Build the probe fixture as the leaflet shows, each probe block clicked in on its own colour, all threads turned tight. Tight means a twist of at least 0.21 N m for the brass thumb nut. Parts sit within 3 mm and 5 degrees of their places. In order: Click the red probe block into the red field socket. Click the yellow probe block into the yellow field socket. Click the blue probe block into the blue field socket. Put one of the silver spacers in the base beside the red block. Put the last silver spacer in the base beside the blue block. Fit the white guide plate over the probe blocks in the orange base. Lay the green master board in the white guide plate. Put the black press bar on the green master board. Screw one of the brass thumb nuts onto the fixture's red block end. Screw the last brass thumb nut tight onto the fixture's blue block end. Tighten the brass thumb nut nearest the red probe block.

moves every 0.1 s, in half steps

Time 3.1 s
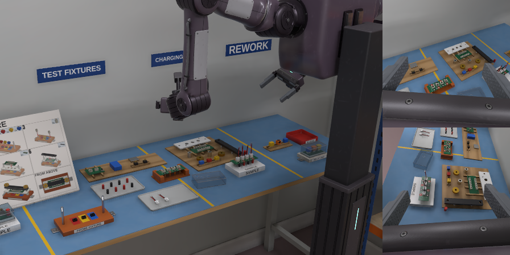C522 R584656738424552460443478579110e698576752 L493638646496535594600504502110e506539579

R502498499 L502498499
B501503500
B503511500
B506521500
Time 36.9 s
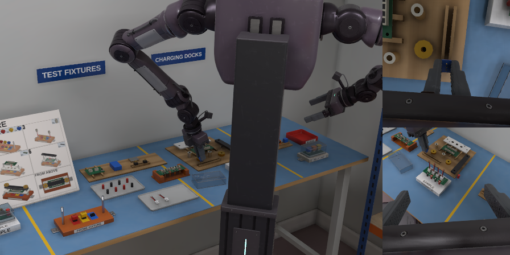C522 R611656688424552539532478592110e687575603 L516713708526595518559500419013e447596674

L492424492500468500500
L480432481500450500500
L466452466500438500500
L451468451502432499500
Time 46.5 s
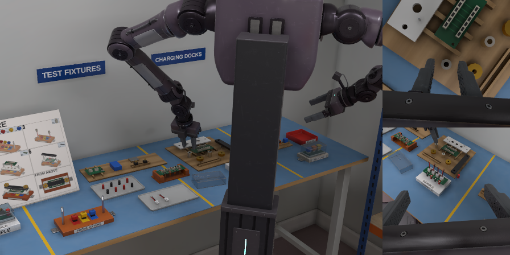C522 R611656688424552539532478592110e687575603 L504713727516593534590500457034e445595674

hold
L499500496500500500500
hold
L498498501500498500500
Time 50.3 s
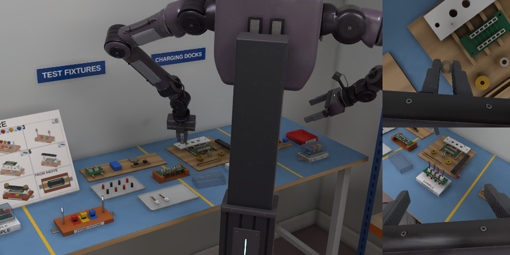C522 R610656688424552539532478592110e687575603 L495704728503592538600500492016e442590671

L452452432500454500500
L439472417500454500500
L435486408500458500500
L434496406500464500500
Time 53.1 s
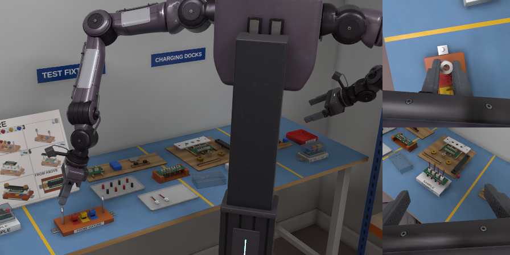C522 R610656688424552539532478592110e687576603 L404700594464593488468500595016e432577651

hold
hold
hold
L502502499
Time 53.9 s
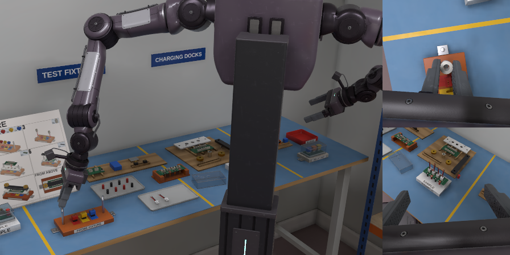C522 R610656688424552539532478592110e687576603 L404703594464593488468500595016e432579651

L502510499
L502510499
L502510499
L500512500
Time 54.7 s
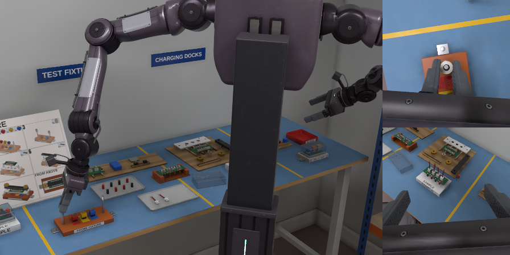C522 R610656688424552539532478592110e687576603 L404707594464593488468500595016e433583649

hold
hold
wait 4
L502516499
L502534499
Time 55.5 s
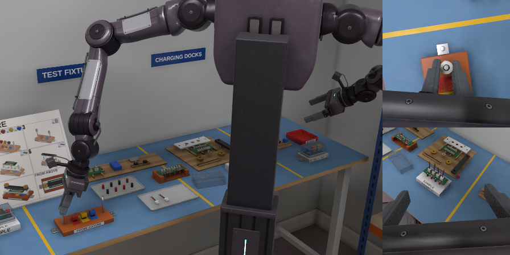C522 R610656688424552539532478592110e687576603 L404710594464593487468500595016e433584649

L502540499
L500538500
L499530498
L501520498500500500510
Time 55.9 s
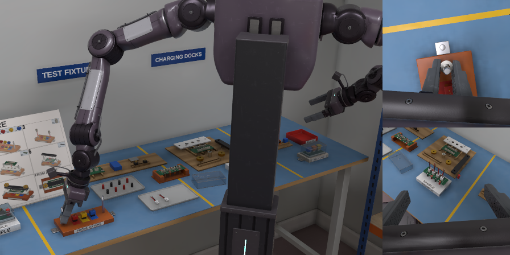C522 R610656688424552539532478592110e687576603 L404718594464593488468500595016e436591647

hold
hold
L500500500
hold
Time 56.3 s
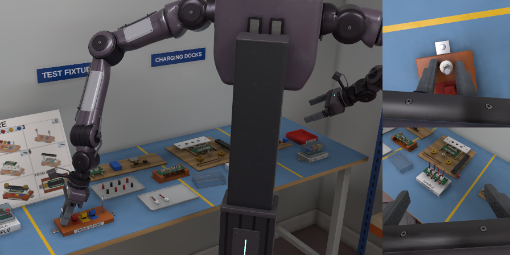C522 R610656688424552539532478592110e687576603 L404718595464593488468500595026e436592646

hold
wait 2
L501478498
L501454498
L499428498
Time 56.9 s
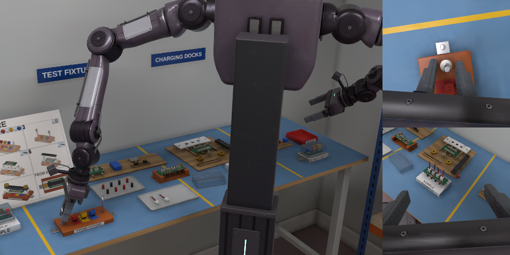C522 R610656688424552539532478592110e687576603 L405713594464593488468500595026e434588648

L505414505500502500508
L527430530500506500500
L552460558500510500500
L567484577500522500500
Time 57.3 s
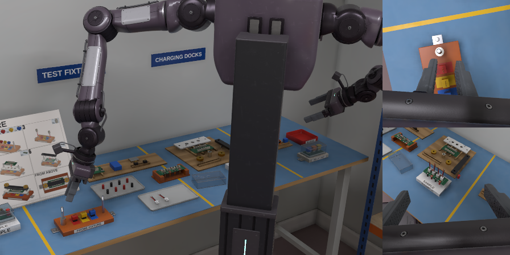C522 R610656688424552539532478592110e687576603 L410699601464593489472500596026e431572653

L571496582500532500500
L568502581500540500500
L568502581502544499500
L570500580502546499500
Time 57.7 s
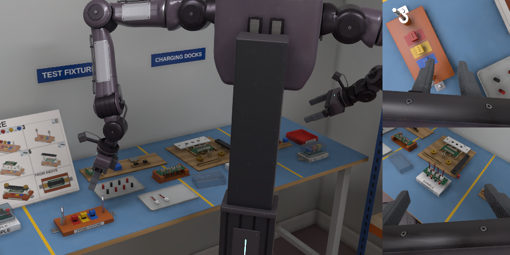C522 R610656688424552539532478592110e687576603 L426699620462593500500501600034e431568655

L570500580502546499500
L570500580500546500500
L571500582500546500500
L571500582502544499500
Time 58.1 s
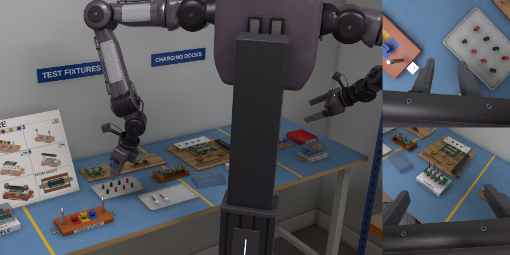C522 R610656688424552539532478592110e687576603 L442699638464593513535501594034e431569656

L571500582502542499500
L570500578500538500500
L572500577500536500500
L572502579500538500500
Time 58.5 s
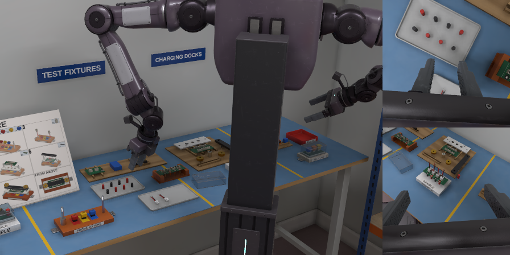C522 R610656688424552539532478592110e687576603 L457699656470593523561500579034e432571657

L572502579502542499500
L572502579502548499500
L574504579500552500500
L574506579500554500500
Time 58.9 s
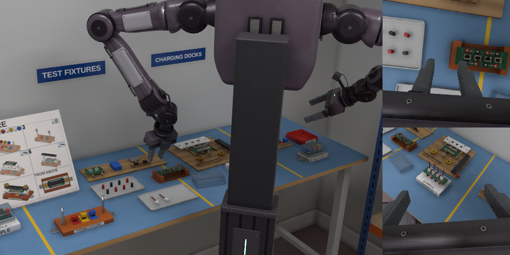C522 R611656688424552539532478592110e687576603 L474700675480592532585501552034e433576658

L572508577500554500500
L571508576500550500500e511522524
L571510576501546498500
L574510577501546498500
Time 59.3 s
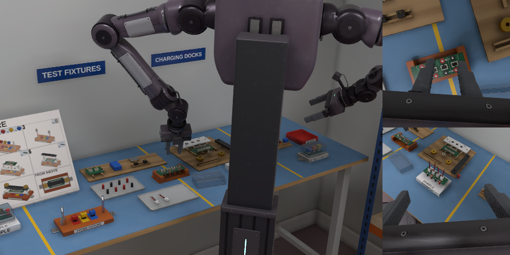C522 R611656688424552539532478592110e687576603 L490702693494592538599500515034e436582663

L573510575500546500500
L574508577500544500500
L573508575500544500500
L573508573500544500500
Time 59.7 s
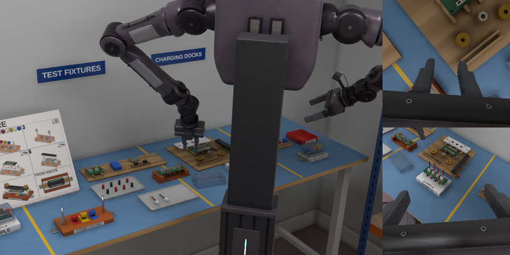C522 R611656688424552539532478592110e687576603 L507704710507592538598500480034e441590669

L571510574500538500500
L569512574500528500500
L562518566499520498500
L544526546
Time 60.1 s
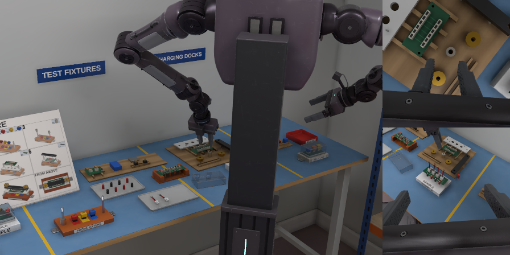C522 R611656688424552539532478592110e687575603 L522708726516592534591500458034e451599678

L521532521500502500500
L505520505
L499506498
hold
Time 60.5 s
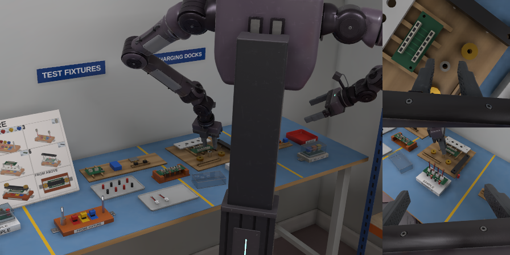C522 R611656688424552539532478592110e687575603 L525712730516593534590500457034e455603680

hold
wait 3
L498500499
hold
hold
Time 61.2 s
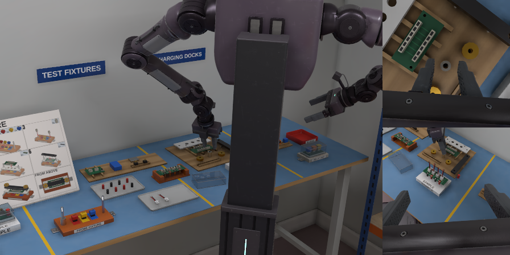C522 R611656688424552539532478592110e687575603 L525712730516593534590500457034e455603680

L498498499
hold
L499508498
L499524498
L499532498
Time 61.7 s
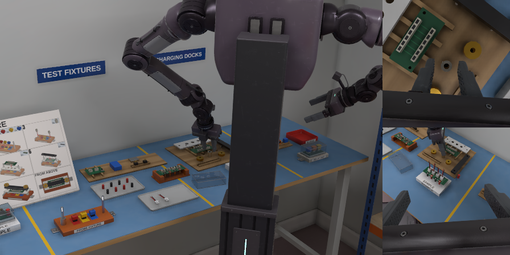C522 R611656688424552539532478592110e687575603 L524716729516593534590500457034e456604680

L499528498
L499518498
hold
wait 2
L498500499500500500475
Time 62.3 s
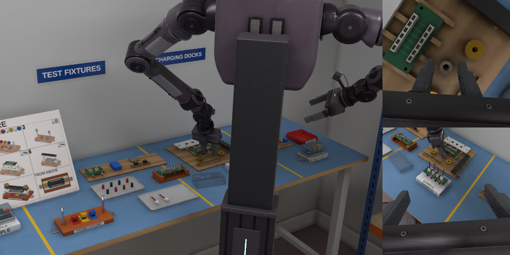C522 R611656688424552539532478592110e687575603 L525719729516593534590500457034e458606680

hold
hold
hold
hold
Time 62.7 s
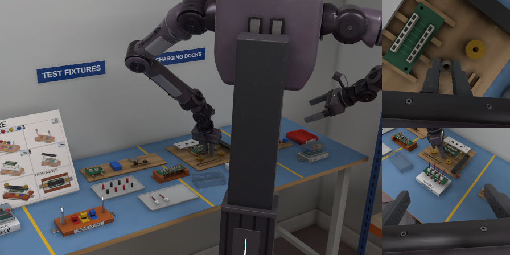C522 R611656688424552539532478592110e687575603 L524720729516593534590500457016e458606680

hold
L499488498
L499470498
L498444499502496499500
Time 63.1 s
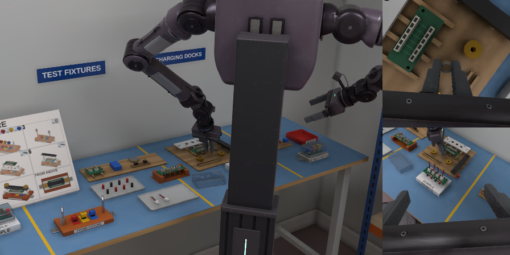C522 R611656688424552539532478592110e687575603 L524715729516593534590500457016e457605680

L496420499502486499500
L483416484500470500500
L464430460498448501500
L447450438500440500500
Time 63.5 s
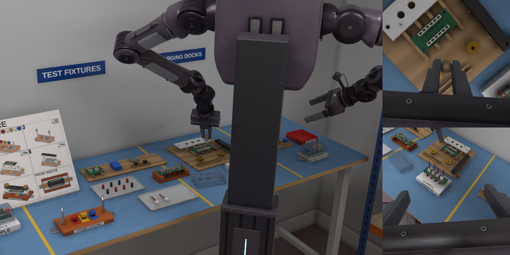C522 R611656688424552539532478592110e687575603 L519698724506592538599500485016e449598677

L435470423500446500500
L431486416500452500500
L430496414500454500500
L428500414500456500500
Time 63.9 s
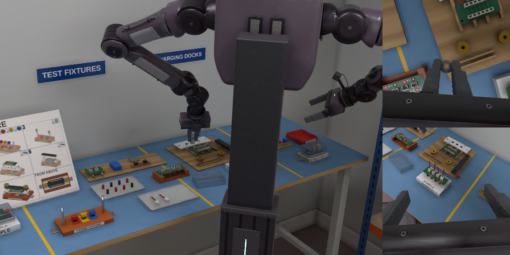C522 R610656688424552539532478592110e687575603 L504695706492592537597499522016e441591668

L428502412500454500500
L429502412500452500500
L429502412501452502500
L429502412501452502500
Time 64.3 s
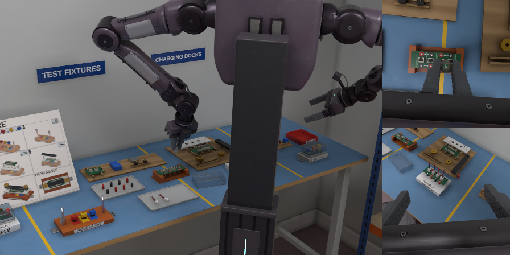C522 R611656688424552539532478592110e687576603 L488696686479592532583500556016e436583662

L431502411500450500500
L431502411500450500500
L431500409500452500500
L431500409498452501500
